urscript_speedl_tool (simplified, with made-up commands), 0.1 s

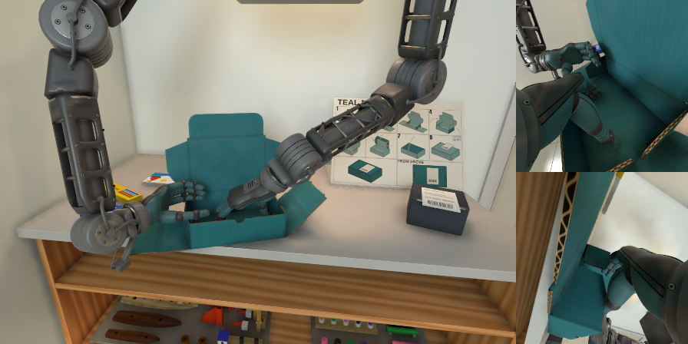R -127 323 607, 94 14 31, -29 -12 95, 61, tips 8 11 124, 17 87 125, 4 85 126, -12 85 122. L -27 368 619, -4 97 23, 100 2 6, 92, tips 15 7 124, 21 -101 126, 4 -100 125, -13 -101 122. Base. Camera 387, 1 36 93, 100 -2 0

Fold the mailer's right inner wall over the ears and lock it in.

right: speedl(in_tool([0.000, 0.000, 0.000, 0.00, 0.00, 0.00]), a=5)
right: rq_move(102)
right: set_thumb([-0.037, 0.075, 0.001])
right: set_index([-0.026, -0.049, -0.004])
right: set_middle([0.001, -0.012, -0.005])
right: set_ring([0.000, 0.000, 0.000])
left: speedl(in_tool([0.000, 0.000, 0.000, 0.00, 0.00, 0.00]), a=5)
left: rq_move(2)
left: set_thumb([0.000, 0.000, 0.000])
left: set_index([0.000, 0.000, 0.000])
left: set_middle([0.008, -0.013, -0.004])
left: set_ring([0.000, 0.000, 0.000])
set_base([0.000, 0.000, 0.00])
